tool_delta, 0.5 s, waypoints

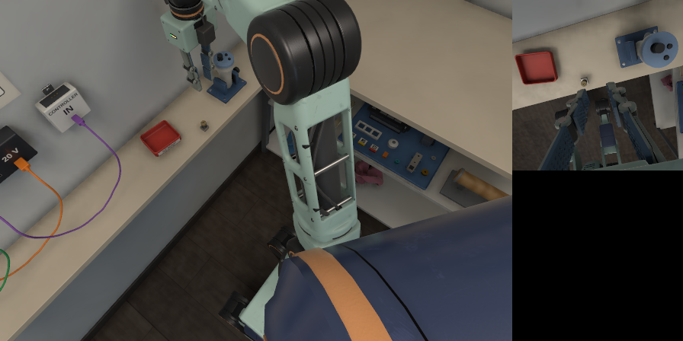R -131 596 566, 0 100 1, 61 -1 79, 32. Base. Camera 756, 0 89 46, 100 0 0

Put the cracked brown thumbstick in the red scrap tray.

R489462578501499500500 B500500500
